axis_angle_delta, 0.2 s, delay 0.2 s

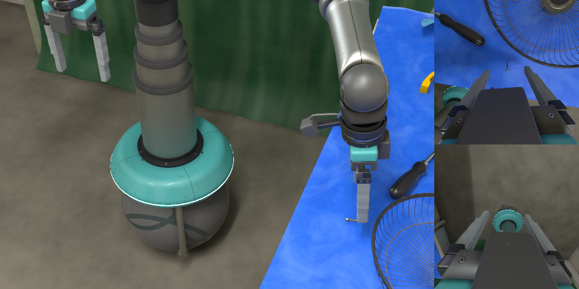R 398 52 200, 0 0 -100, 0 -100 0, 80. L 406 574 68, -2 12 -99, 97 25 1, 80. Camera 1119 605 823, -68 -28 -68, -36 93 -2

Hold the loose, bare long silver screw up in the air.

left position: 0.1 0.1 -1.2; rotation: 0.00 0.00 -1.00 1.9; gripper: 3.0
